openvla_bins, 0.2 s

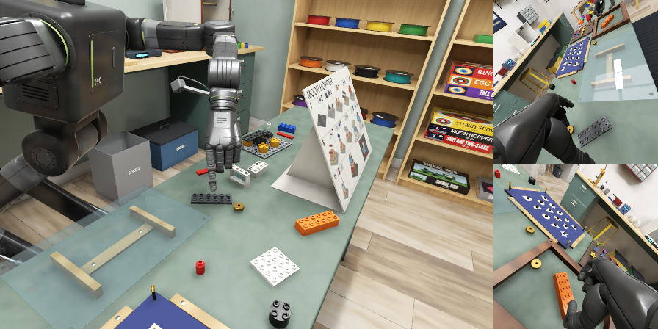R -441 263 193, -8 87 48, 92 24 -30, 25, tips 16 19 106, 16 75 107, 6 43 74, -10 40 66, -21 39 60. L -74 18 650, -8 87 48, -7 -48 87, 72, tips 15 12 123, 15 -106 124, 7 -44 74, -10 -40 66, -22 -39 59. Base. Camera 1173, 8 -87 -49

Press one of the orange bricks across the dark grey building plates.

128 128 128 128 128 128 66 128 128 128 128 128 128 128 128 128 128 128 128 128 128 128 128 128 128 128 128 128 190 128 128 128 128 128 128 128 128 128 128 128 128 128 128 128 128 128 128
